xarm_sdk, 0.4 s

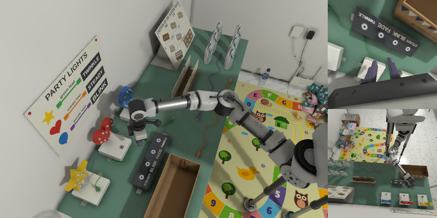R 879 -15 155, 2 7 -100, -56 83 5, 28. Base. Camera 630 452 1105, 16 -57 -80, -96 -28 0
arm.set_servo_cartesian([879.3, -14.7, 155.1, 177.2, 3.5, -146.2])
arm.set_gripper_position(219)
base.move(0.0, 0.0, 0.0)

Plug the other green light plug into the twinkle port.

arm.set_servo_cartesian([864.7, -64.5, 150.5, 184.0, 0.0, -187.3])
base.move(0.0, -0.1, 0.0)
